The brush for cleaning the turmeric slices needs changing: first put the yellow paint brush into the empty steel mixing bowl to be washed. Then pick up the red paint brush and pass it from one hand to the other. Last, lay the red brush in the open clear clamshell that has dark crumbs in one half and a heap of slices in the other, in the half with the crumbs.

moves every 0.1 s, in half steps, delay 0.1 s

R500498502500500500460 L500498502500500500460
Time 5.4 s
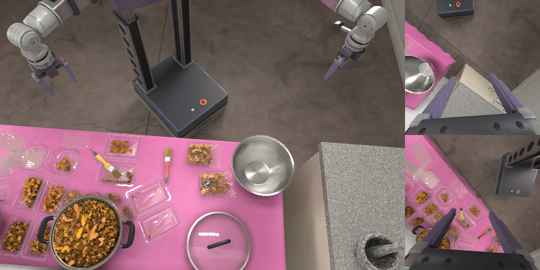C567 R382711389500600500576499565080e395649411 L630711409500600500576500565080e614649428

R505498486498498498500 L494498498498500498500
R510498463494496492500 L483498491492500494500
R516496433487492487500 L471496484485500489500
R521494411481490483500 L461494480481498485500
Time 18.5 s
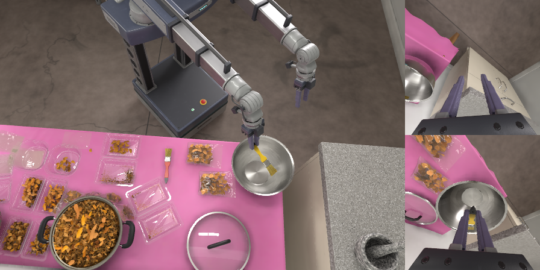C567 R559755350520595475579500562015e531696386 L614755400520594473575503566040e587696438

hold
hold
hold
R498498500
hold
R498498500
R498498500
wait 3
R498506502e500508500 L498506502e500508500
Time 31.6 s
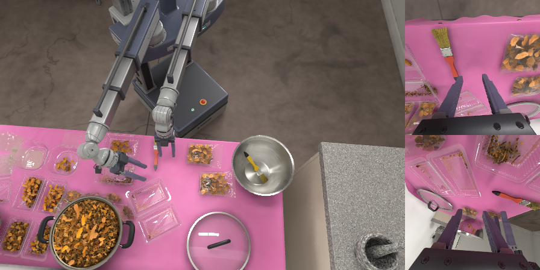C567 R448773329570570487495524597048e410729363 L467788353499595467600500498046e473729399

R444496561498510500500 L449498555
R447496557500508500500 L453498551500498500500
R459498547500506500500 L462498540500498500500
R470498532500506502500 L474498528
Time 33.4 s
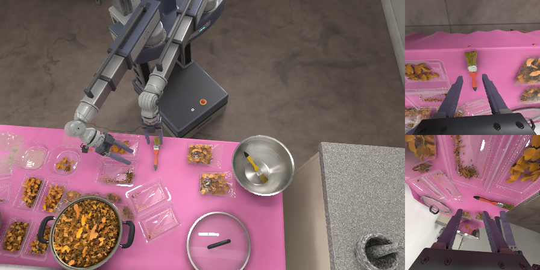C567 R433773344569570480503525597048e400729380 L454788366499595468600500499046e463729411

R502506500e500510498 L502508502e498510500
R502522500e498526500 L502524502e498526500
R500538502e500540500 L502540500e498540496
R500546502e500546500 L500546500e498546496
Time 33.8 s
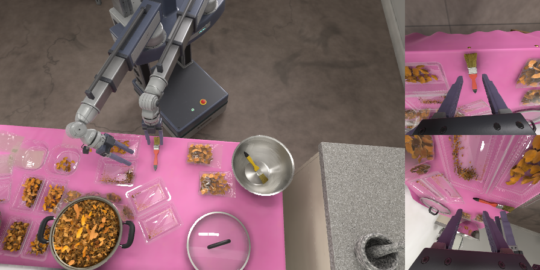C567 R433778344569570480503525597048e400733380 L454793367499595468600500499046e463733411

R502540502e498544500 L500542500e498544498
R502526500e500530498 L502528502e498530500
hold
hold
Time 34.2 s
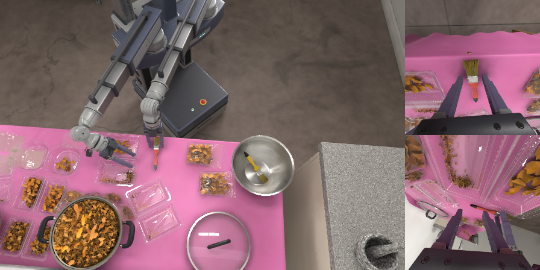C567 R433784344569570480503525597048e400740380 L454800367499595468600500499046e463740411

hold
L500496500
hold
L500498500500500500460
L502498502500500500460
L502498502500500500460
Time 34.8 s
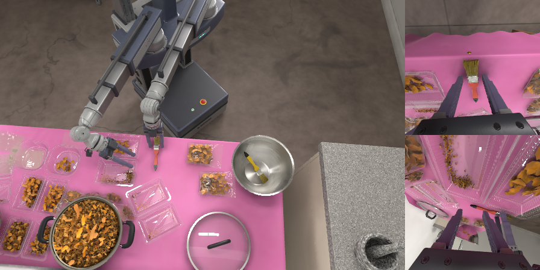C567 R433784344569570480503525597048e400740380 L454799366500595468600500499046e463740411

hold
L500498500500500500462
hold
hold
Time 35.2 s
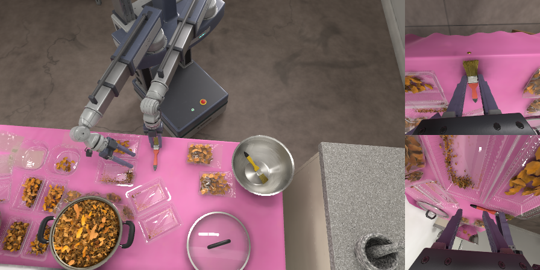C567 R433784344569570480503525597048e400740380 L454799366500595468600500499026e463740411

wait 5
R502494502 L502494502
R502482502e500486500 L502484502e500486500
R502466502e498470500 L502466500e500470498
R500450500e496458500 L502450500e500458502
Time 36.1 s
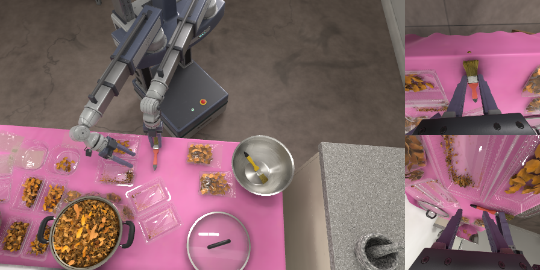C567 R433782344569570480503525597048e400739380 L454798367500595468600500499026e463739411

R500438500e494452500 L502440500e500452506
R502438502e494454500 L502438502e500454508
R502442502e496454500 L500440502e498454504
R502446500e500454500 L500444502e498454500
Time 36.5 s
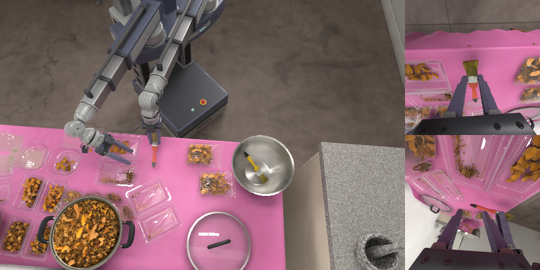C567 R433771344570569480503525597048e399729380 L454787366500594466600500499026e463729411

R500458500e504456498 L502456500e500456492
L502474500
R502492502
hold
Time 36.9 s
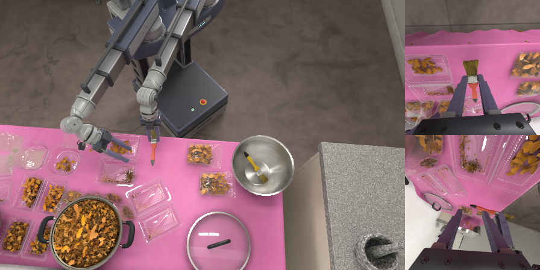C567 R433765344568570480503525597048e400721380 L454780366500595468600500499026e463721410

hold
hold
L502498498500508500500
R504498500500502502500 L504498492502518500500
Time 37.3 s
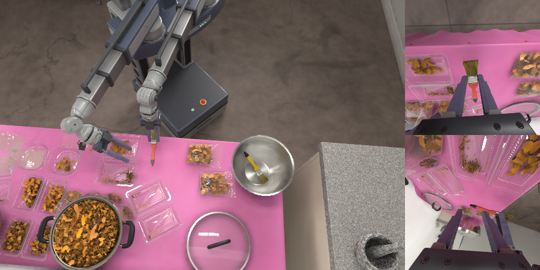C567 R433765344568570480503525597048e400721380 L454781366499595468600500498026e463721410

R506502500 L503500486504528498500
R506502502502502504500 L503500482504536498500
R506504502502500504500 L503500480502540498500
R506504502500500504500 L505498480502540500500
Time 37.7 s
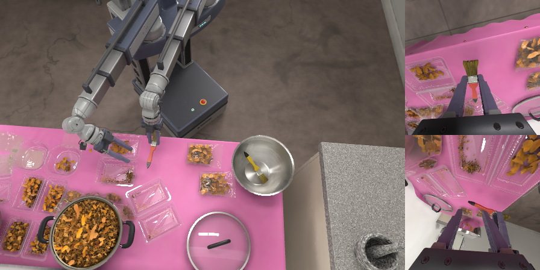C567 R434766344567572480503524597048e401721380 L455781363493595471597499474026e466721405

R506504502500502506500 L505498482500540500500
R506504502 L505496482500540500500
R506504500500502504500 L503496482498540500500
R506504500500502506500 L503496480498540500500
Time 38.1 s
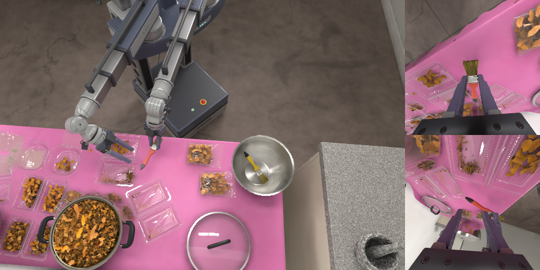C567 R435768344564574480504524597048e404721380 L455781358485595474585499447026e471721399

R508504502 L503496482496540500500
R508504502502500506500 L505494482496540500500
R506504500502502506500 L505494482494538502500
R506504500500502506500 L503492480494538502500
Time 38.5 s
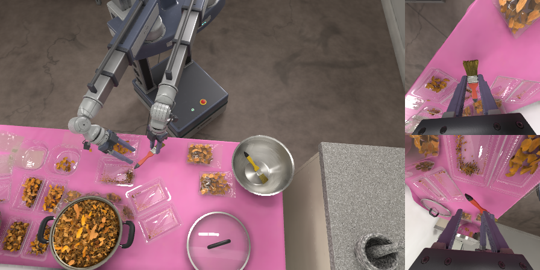C567 R436769344561577480504522597048e406721380 L456781354478595477566497425026e475721393

R508504502500502506500 L503492480492540502500
R510506501500502506500 L503492480492540502500
R508506502500502508500 L503492482490538503500
R508506502500502508500 L503490482488538503500
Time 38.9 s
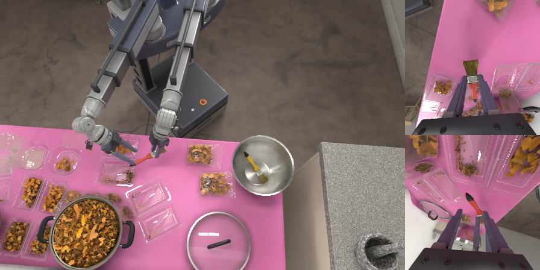C567 R438771344557579479504522597048e410721381 L456780350470593479543493410026e480721388

R510506501500502508500 L505490482488538503500
R512506499500502508500 L505490480488538503500
R512508499499502510500 L503488480486538503500
R512508499499502512500 L501488482486536505500
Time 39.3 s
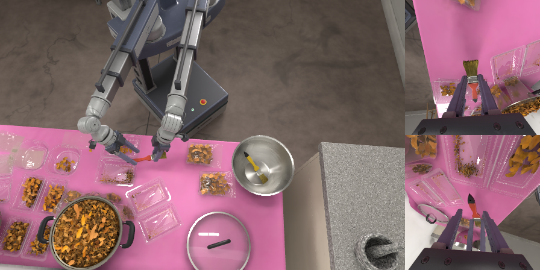C567 R440773343552583479504523597048e414721381 L456778346462590480517485403026e484721383

R514508501499502512500 L503488486488530505500
R514508501499502512500 L503490488490524503500
R512508501499502512500 L502492494492516500500
R512506501499502510500 L502494498496508500500
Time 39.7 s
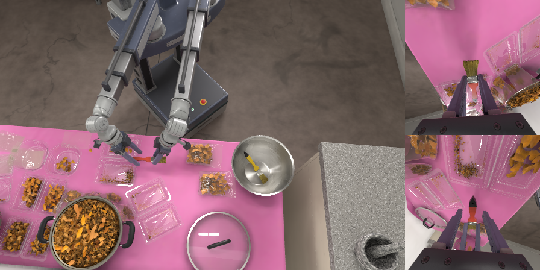C567 R442775343545586477504523597048e419721382 L457777343457588481500479402026e487721380

L502496500
hold
hold
hold
hold
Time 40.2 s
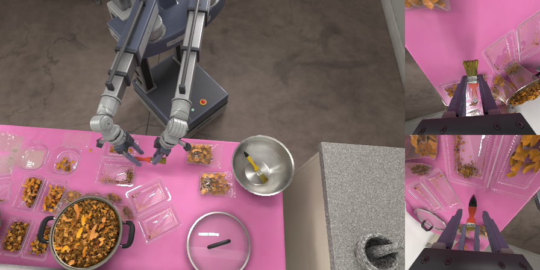C567 R443776343542588477504524597048e422721383 L457776343457588481498478402026e487721380

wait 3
R502496500500500500460
R502496500500500500460
R500496502500500500460
R500498502
hold
R502498500500500500461
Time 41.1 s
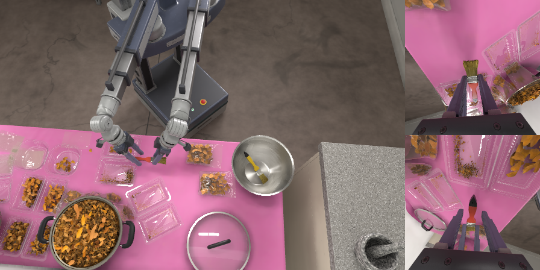C567 R443776343542588477504524597035e422721382 L457776343457588481498478402026e487721380

hold
hold
hold
hold
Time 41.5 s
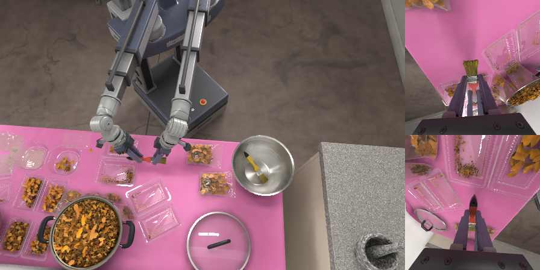C567 R443776343542588477503524597013e422721382 L457777343457588481498478402026e487721380

hold
hold
L500496500500500500534
hold
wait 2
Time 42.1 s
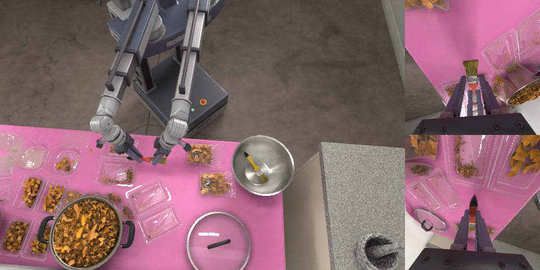C567 R443776343542588477504524597013e422721382 L457776343457588481498478403040e487721379

hold
hold
R500496502
hold
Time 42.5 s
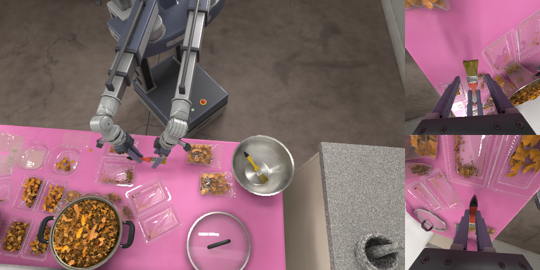C567 R443776343542588477504524597013e422721382 L457776343457588481498478403060e487721379

R490498503500502500500 L506496502
R470498502500506502500 L516496501500498500500
R442500499502510502500 L528498500500496498500
R420502495504512504500 L536500500498496496500
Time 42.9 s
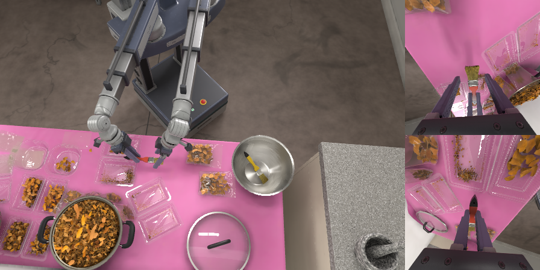C567 R439776343541588476506524597013e420721383 L459776343457588481499478402060e488721380

R405504490504512506500 L544502497496496492500
R403506488506512508500 L546506497495496486500
R403508486509512510500 L546508499493498480500
R407510483511510509500 L544510499490500475500
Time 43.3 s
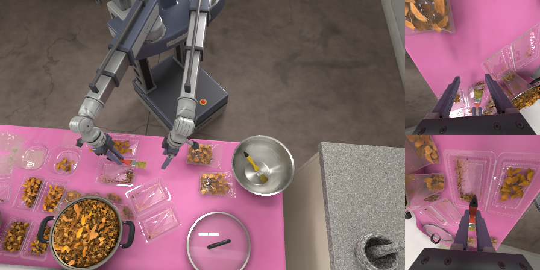C567 R417778340535591477515519597013e404721379 L469778342466591476499474403060e493721382

R421508485511508509500 L540508500490500475500
R439506486508506508500 L532504498491500477500
R457502490504504506500 L524500499493500482500
R474500496502502504500 L516498501495500488500
